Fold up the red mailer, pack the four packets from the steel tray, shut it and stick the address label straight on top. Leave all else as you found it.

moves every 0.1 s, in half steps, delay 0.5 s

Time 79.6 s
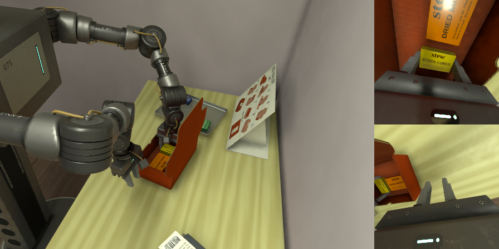C540 R471698408516599502457509410028e459601353 L502727474500600500410500543081e478620516

L502410506498494500500
L504406516494488498500
L516418540486470494500
L528436564478452492504
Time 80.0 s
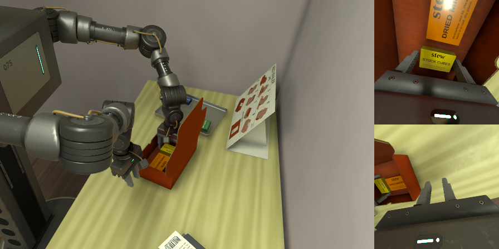C540 R472698408516599502457509410028e459601353 L502726474500600500410500543086e478620516

L540450578476442492500
L548458584476438494500
L554468582478438498500
L560478580480438500500
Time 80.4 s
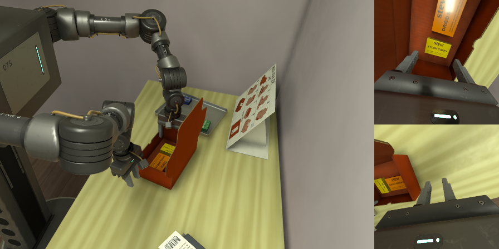C540 R471698408516599502457509410028e459601353 L503707476502600497407503536086e478607523

L564492578484436502500
L564506574486436504500
L564518570490436504500
L564528564492436504500
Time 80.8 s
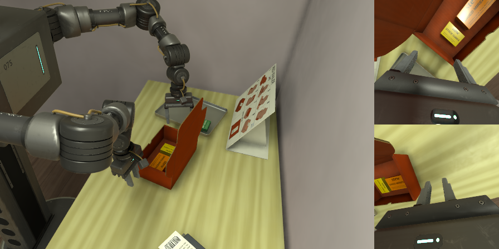C540 R471698408516599502457509410028e459601353 L512697492512598482401511493090e470604546

L560540550496436506500
L556550538498436506500
L550556526502440504500
L540556516504448504500
